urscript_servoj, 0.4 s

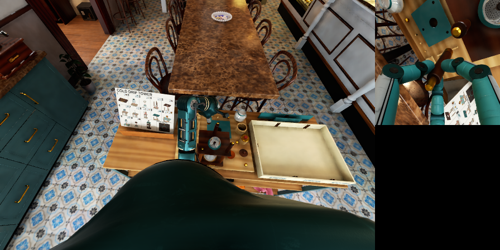R joints 13 19 115 -47 -91 -134, 489 -210 341, 21 -29 -93, -20 92 -33, 14, tips 0 -14 151, 13 8 151, -14 8 151. Torso joints 834. Base. Head -11 59. Camera 97 -13 934, 51 -10 -85, -19 -98 0
servoj([0.2202, 0.3244, 2.0131, -0.8214, -1.5865, -2.3337])
rq_move(231)
set_thumb([0.000, -0.014, 0.151])
set_index([0.013, 0.008, 0.151])
set_middle([-0.014, 0.008, 0.151])
set_torso([0.834])
set_base([0.000, 0.000, 0.0000])
set_head([-0.1910, 1.0236])

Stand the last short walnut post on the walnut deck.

servoj([0.0967, 0.1578, 2.3467, -0.9723, -1.8055, -2.3921])
rq_move(220)
set_thumb([0.000, 0.010, 0.135])
set_index([-0.021, -0.009, 0.124])
set_middle([0.020, -0.011, 0.123])
set_base([0.000, 0.000, 0.0002])
